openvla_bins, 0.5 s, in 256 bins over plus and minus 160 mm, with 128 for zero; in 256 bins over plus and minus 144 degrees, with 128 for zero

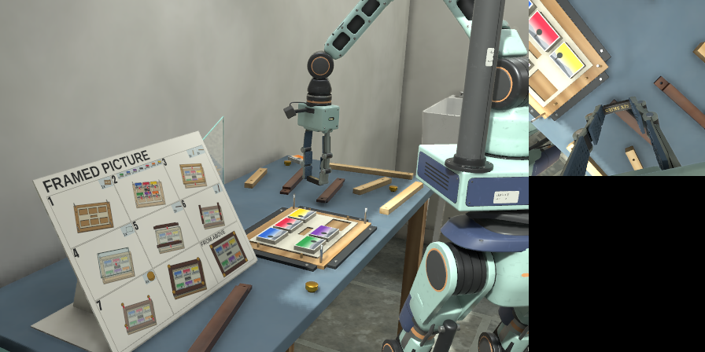R 133 -7 1522, -2 96 28, -60 -23 76, 51. Base. Camera 516, 2 -96 -29

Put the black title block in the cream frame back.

113 152 48 129 84 115 75 128 128 128
